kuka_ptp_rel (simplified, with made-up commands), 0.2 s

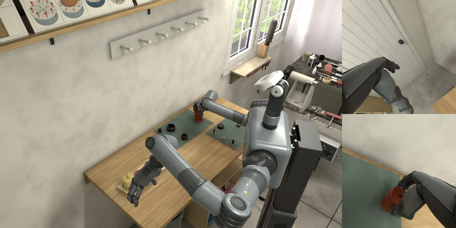R joints -14 35 20 104 14 -72 41, 417 -605 950, -1 0 -100, 63 -78 -1, 51, tips 17 13 123, 27 81 125, 6 80 124, -14 43 56. L joints 76 96 -59 112 -108 97 -92, 505 339 1231, 0 -1 -100, -56 -83 0, 96, tips 17 13 122, 29 -106 123, 6 -107 125, -18 -107 121. Torso joints 773. Camera 237 1042 2169, 18 -78 -60, -97 -24 2

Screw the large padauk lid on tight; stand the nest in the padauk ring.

R: PTP_REL {A1 -5.31, A2 7.07, A3 2.79, A4 -0.68, A5 22.67, A6 9.43, A7 -26.16}
R: GRIP(35.8)
L: PTP_REL {A1 0.00, A2 0.36, A3 0.08, A4 0.37, A5 0.17, A6 -0.04, A7 0.09}
